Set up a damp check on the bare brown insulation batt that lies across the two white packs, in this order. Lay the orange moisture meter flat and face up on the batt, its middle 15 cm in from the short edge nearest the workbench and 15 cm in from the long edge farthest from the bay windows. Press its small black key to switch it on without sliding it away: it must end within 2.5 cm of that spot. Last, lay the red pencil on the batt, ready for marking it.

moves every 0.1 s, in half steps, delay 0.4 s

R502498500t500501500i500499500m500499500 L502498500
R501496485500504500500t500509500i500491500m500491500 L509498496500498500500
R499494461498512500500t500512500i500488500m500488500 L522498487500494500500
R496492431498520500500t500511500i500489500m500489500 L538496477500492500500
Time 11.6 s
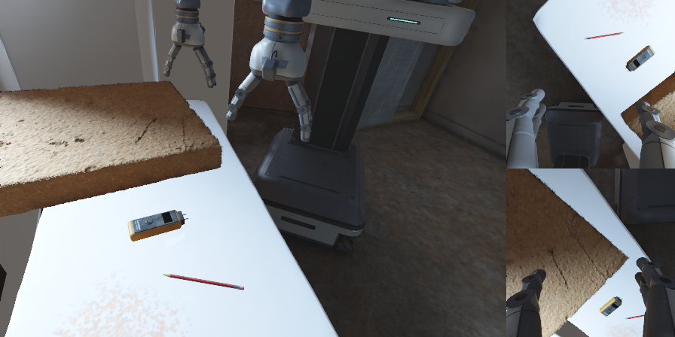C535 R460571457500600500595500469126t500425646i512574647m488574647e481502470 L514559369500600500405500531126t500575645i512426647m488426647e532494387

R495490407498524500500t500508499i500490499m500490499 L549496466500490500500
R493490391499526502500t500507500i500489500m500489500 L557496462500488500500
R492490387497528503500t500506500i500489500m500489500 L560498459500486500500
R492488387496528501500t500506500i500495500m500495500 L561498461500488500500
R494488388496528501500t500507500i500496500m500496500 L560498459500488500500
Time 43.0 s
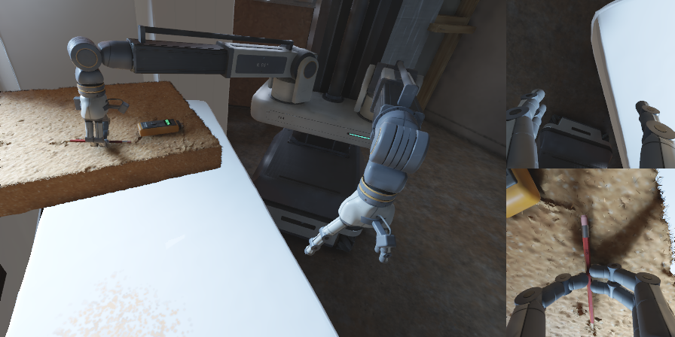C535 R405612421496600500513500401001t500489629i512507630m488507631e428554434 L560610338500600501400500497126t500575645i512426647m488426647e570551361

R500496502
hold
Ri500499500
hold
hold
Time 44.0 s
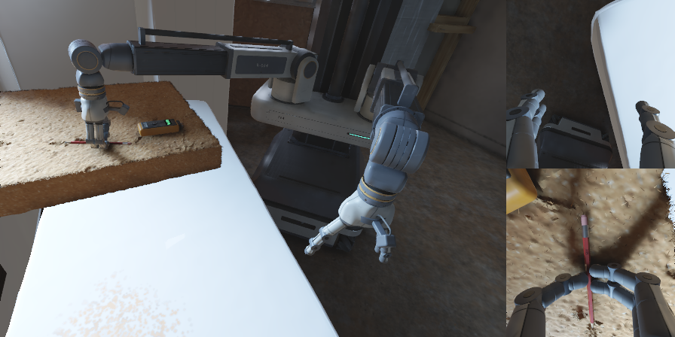C535 R404613422496600500513500401001t500489629i512507630m488507630e428555435 L560610338500600501400500497126t500575645i512426647m488426647e570551361

R500496500t500496500i500504500m500504500
Rt500493500i500509500m500509500
Ri500509500m500509500
hold
hold
hold
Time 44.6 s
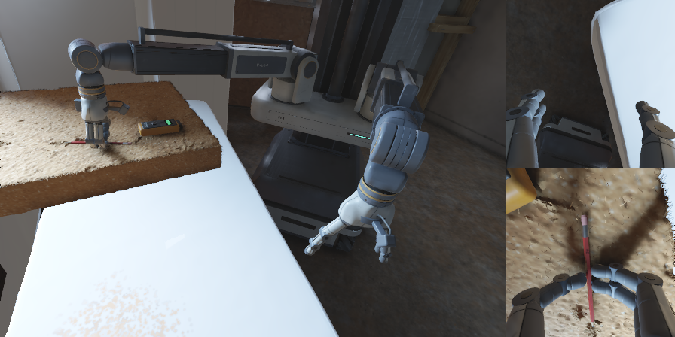C535 R405613421496600500513500401007t500486629i512510631m488510631e428555434 L560610338500600501400500497126t500575645i512426647m488426647e570551361

R500460502500500498500t500494501i500507500m500507500
R500424502t500486502i500515501m500515501
R501394504500500498500t500483507i500522512m500522512
R505390505t500476515i500522515m500522515
R512384509501500496500t500473514i500524512m500524512
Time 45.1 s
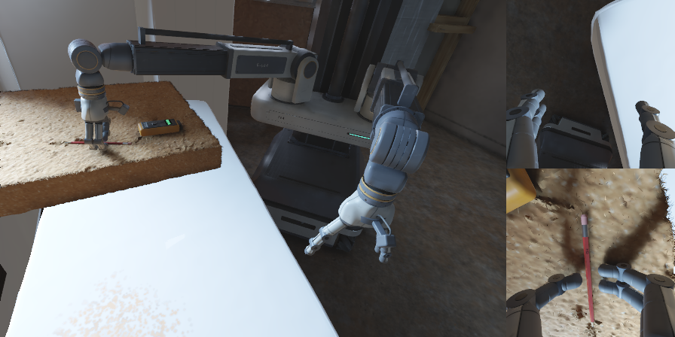C535 R405613421496600500513500401020t500481629i512518631m488518631e428555434 L560610338500600501400500497126t500575645i512426647m488426647e570551361

R519390512t500473509i500526506m500526506
R519408512t500473503i500525503m500525503
R517432510500500498500t500480500
R510462506i500512499m500512499
Ri500506499m500506499
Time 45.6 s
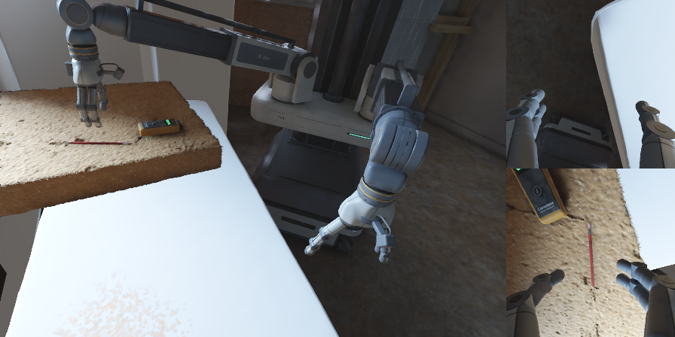C535 R406587423499600500513500401082t500449644i512548646m488548645e428535435 L560610338500600501400500497126t500575645i512426647m488426647e570551361

hold
hold
hold
hold
hold
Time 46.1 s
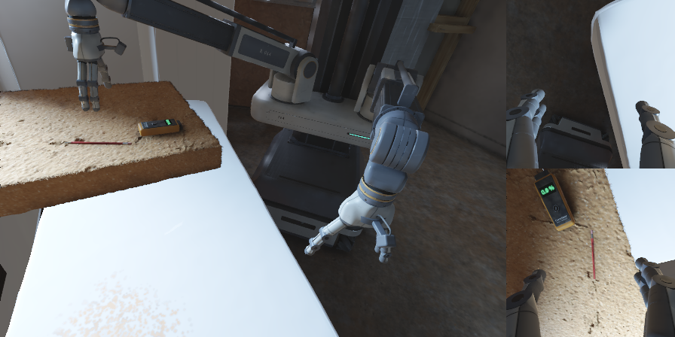C535 R409576424500600500513500401126t500425645i512573647m488573647e429523437 L560610338500600501400500497126t500575645i512426647m488426647e570551361

hold
hold
hold
hold
hold
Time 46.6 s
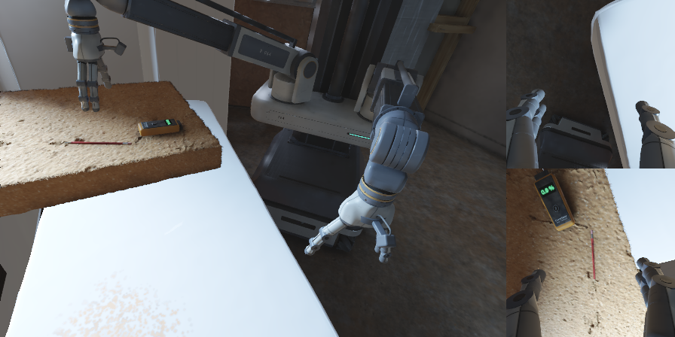C535 R409576424500600500513500401126t500425645i512574646m488574646e429523437 L560610338500600501400500497126t500575645i512426647m488426647e570551361

hold
hold
hold
hold
hold
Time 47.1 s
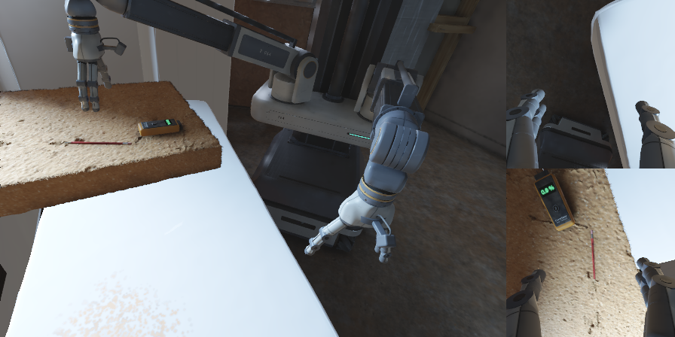C535 R409576424500600500513500401126t500425645i512574646m488574646e429523437 L560610338500600501400500497126t500575645i512426647m488426647e570551361

done
